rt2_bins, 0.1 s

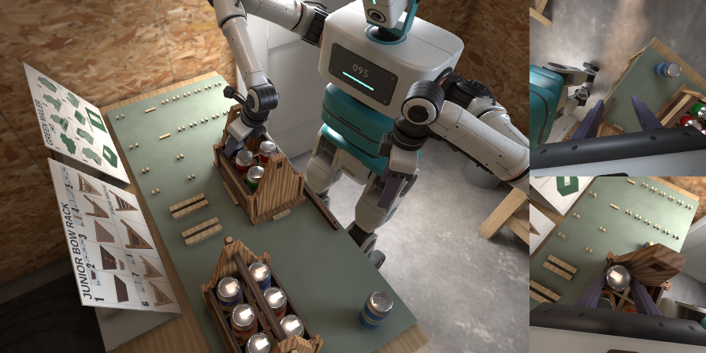R 414 -202 145, 5 -41 -91, -99 -12 0, 56. L 329 241 276, 0 0 -100, 86 51 0, 64. Base. Camera 883 425 967, -43 -46 -78, -73 68 0

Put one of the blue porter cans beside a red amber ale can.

0 127 129 126 128 128 128 154 128 128 128 128 128 128 128 128 128 128
